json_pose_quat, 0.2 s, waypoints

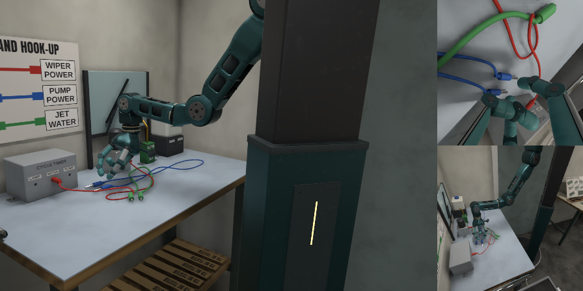R 326 405 46, -39 51 -77, -47 61 64, 32, tips 0 29 106, 19 11 153, -19 11 152. Base. Camera -666 398 391, 91 -33 -24, -33 -94 5
{"arm": {"position": [0.326, 0.405, 0.046], "rotation": [0.108, 0.301, -0.890, -0.325], "gripper": 0.032, "thumb": [0.000, 0.029, 0.106], "index": [0.019, 0.011, 0.153], "middle": [-0.019, 0.011, 0.152]}, "base": [0.000, 0.000, 0.000]}

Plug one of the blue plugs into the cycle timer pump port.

{"arm": {"position": [0.327, 0.403, 0.035], "rotation": [0.105, 0.292, -0.893, -0.326]}}
